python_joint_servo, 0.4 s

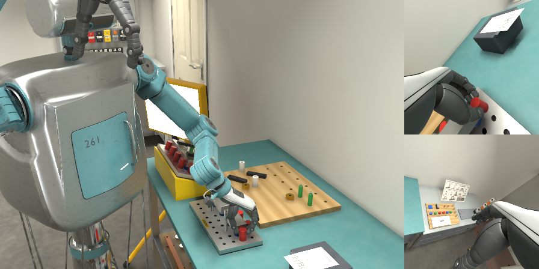R joints 126 40 -61 77 81 -115 34, 453 -281 661, 0 0 -100, 100 0 0, 96, tips 15 -12 123, 21 106 124, 4 106 125. L joints 31 35 -60 108 4 -96 94, 428 218 55, 1 1 -100, -79 -62 -1, 19, tips 16 -30 125, 24 -65 125, 6 -63 126. Torso joints 442. Base. Camera 896 -704 767, -51 78 -37, 84 54 -2
right.servo_j([2.194, 0.700, -1.067, 1.345, 1.407, -2.005, 0.597])
right.gripper.move(0.096)
right.move_thumb(0.015, -0.012, 0.123)
right.move_index(0.021, 0.106, 0.124)
right.move_middle(0.004, 0.106, 0.125)
left.servo_j([0.539, 0.606, -1.045, 1.889, 0.067, -1.680, 1.639])
left.gripper.move(0.019)
left.move_thumb(0.016, -0.030, 0.125)
left.move_index(0.024, -0.065, 0.125)
left.move_middle(0.006, -0.063, 0.126)
torso.move(0.442)
base.move(0.000, 0.000, 0.000)

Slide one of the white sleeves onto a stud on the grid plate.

left.servo_j([0.547, 0.617, -1.038, 1.919, 0.081, -1.694, 1.619])
left.gripper.move(0.033)
left.move_thumb(0.015, -0.022, 0.124)
left.move_index(0.024, -0.070, 0.126)
left.move_middle(0.006, -0.070, 0.125)
